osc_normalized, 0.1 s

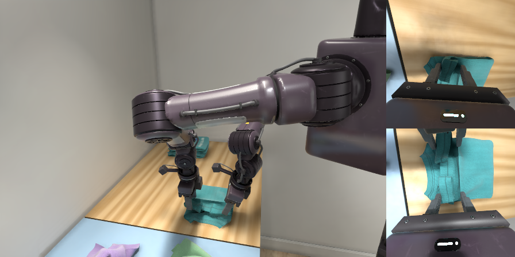R 373 98 49, 40 -1 -92, 48 -85 22, 48. L 486 163 49, 12 -19 -97, 49 -84 23, 48. Base. Camera -87 700 610, 67 -66 -34, -71 -71 -3

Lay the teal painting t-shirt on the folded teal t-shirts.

[0.000, -0.001, 0.000, 0.021, 0.008, 0.000, -0.10, 0.003, -0.001, 0.001, 0.024, 0.016, 0.000, -0.06, 0.000, 0.000, 0.000]
